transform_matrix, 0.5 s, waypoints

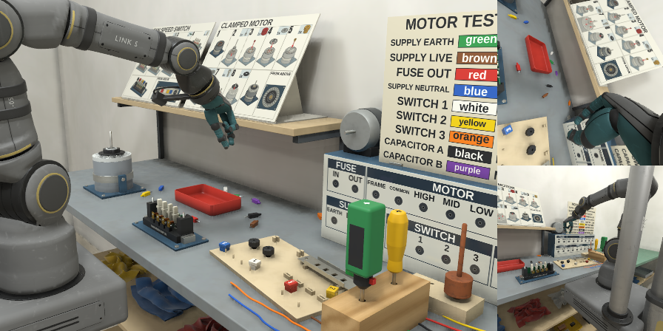R 449 -21 260, 19 -21 -96, 89 44 8, 5, tips 12 27 105, 13 52 105, 6 36 62. Base. Camera -135 -810 442, 61 76 -23, 78 -63 0
matrix: -0.409 0.893 0.187 0.449 0.872 0.443 -0.208 -0.021 -0.269 0.079 -0.960 0.260; gripper: 0.005; thumb: 0.012 0.027 0.105; index: 0.013 0.052 0.105; middle: 0.006 0.036 0.062
base: 0.000 0.000 0.000

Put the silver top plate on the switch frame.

matrix: 0.053 0.999 0.004 0.483 0.999 -0.053 -0.006 -0.128 -0.005 0.004 -1.000 0.153; gripper: 0.004; thumb: 0.012 0.026 0.105; middle: 0.005 0.036 0.063
